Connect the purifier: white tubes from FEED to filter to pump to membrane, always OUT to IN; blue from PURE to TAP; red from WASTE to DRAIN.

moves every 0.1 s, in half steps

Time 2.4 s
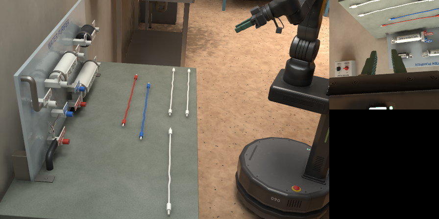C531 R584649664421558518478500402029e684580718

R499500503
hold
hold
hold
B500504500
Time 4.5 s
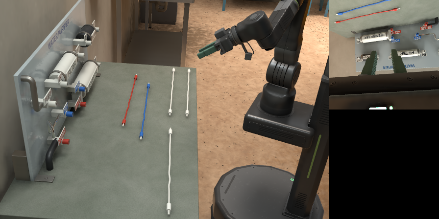C531 R538650589421558518478500402029e639580646

B507571500
B507569500
B507566500
B507562500
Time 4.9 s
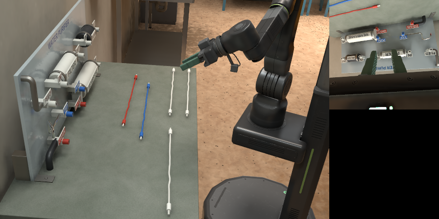C531 R522650563421558518478500402029e623580620

B506559500
B505555500
B505550500
B504544500
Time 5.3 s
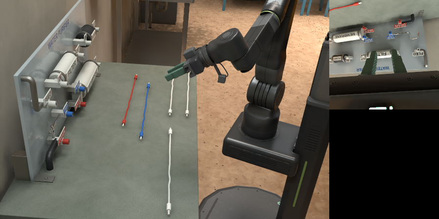C531 R510650543421558518478500402029e610580600

B504537500
B503531500
B503525500
B502518500
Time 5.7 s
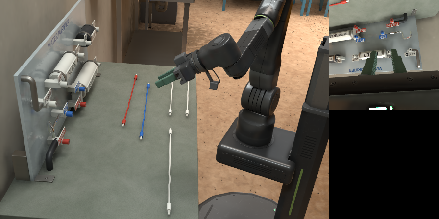C531 R503650532421558518478500402029e603580588

B501511500
hold
hold
hold
